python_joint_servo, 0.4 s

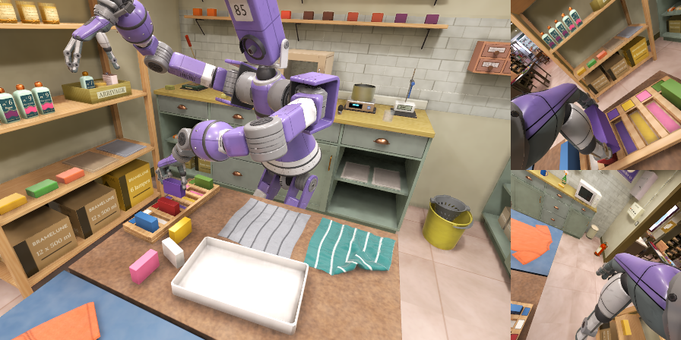R joints 132 45 -63 82 -105 102 -147, 552 -247 1318, 0 0 -100, 100 0 0, 96, tips 15 -12 123, 21 106 124, 4 106 125, -13 107 122. L joints 110 22 -106 108 64 -41 28, 418 -98 930, 1 0 -100, -35 94 0, 74, tips 15 -4 125, 23 -94 127, 7 -92 125, -11 -42 56. Torso joints 460. Base. Camera 818 714 1449, -63 -63 -46, -72 69 4
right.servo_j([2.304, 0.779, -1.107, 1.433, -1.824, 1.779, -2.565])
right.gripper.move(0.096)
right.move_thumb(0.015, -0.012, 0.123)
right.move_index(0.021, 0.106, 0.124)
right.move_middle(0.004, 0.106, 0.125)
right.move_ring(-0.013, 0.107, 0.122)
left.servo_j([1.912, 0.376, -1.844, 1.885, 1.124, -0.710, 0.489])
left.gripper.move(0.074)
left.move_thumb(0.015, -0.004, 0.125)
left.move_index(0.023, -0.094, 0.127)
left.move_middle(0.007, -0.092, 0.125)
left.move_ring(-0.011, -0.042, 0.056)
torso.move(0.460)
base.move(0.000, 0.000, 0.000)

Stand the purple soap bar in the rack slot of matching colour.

right.servo_j([2.309, 0.777, -1.105, 1.431, -1.824, 1.782, -2.566])
left.servo_j([1.900, 0.356, -1.853, 1.913, 1.098, -0.708, 0.502])
left.gripper.move(0.059)
left.move_thumb(0.017, -0.042, 0.120)
left.move_index(0.022, -0.080, 0.128)
left.move_middle(0.006, -0.072, 0.123)
torso.move(0.459)
